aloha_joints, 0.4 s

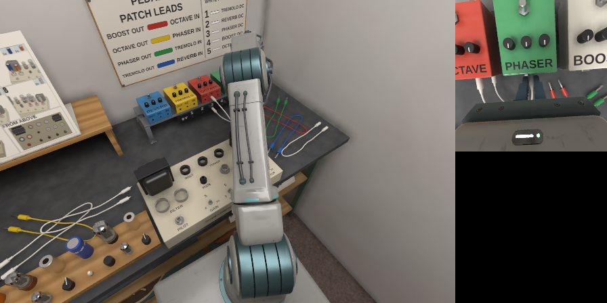R joints 24 54 -16 58 28 58 -48, 695 -339 107, 30 3 -95, 6 -100 -1, 11. Torso joints 518. Base. Head -30 50. Camera -9 111 666, 56 -32 -76, -50 -87 0
[0.417, 0.934, -0.280, 1.013, 0.489, 1.016, -0.841, 0.10, 0.518, 0.000, 0.000, 0.000, -0.522, 0.866]

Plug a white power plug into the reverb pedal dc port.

[0.415, 0.933, -0.278, 1.019, 0.491, 1.002, -0.843, 0.19, 0.518, 0.000, 0.000, -0.001, -0.522, 0.866]
